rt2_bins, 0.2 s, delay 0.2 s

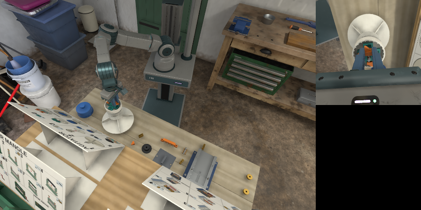R 566 -155 219, 0 0 -100, 97 -26 0, 15. Camera 1052 181 956, -57 -13 -81, -24 97 2

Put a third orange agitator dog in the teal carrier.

0 128 128 126 128 128 128 255
